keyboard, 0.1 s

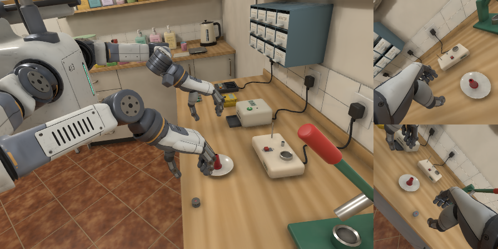R -36 351 404, 1 100 0, 94 -1 33, 43, tips 15 18 124, 21 76 125, 4 76 125, -12 77 122, -27 79 109. L 26 344 648, 11 99 1, -99 11 -7, 55, tips 15 -12 124, 21 -82 125, 4 -82 125, -13 -83 122, -27 -84 109. Camera 493, -6 50 87, 99 12 0

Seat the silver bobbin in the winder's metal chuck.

R> f20 w6 q2 z2 L> a2 r6 w20 j1
